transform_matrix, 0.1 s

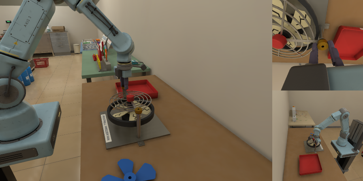R 515 41 142, 0 0 -100, -26 97 0, 26. Base. Camera 356 -621 429, 28 87 -41, 95 -31 -2
matrix: -0.966 -0.259 0.002 0.515 -0.259 0.966 0.004 0.041 -0.003 0.003 -1.000 0.142; gripper: 0.026
base: 0.000 0.000 0.000

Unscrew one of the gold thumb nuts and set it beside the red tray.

matrix: -0.948 -0.320 0.002 0.515 -0.320 0.948 0.004 0.042 -0.003 0.003 -1.000 0.142; gripper: 0.016
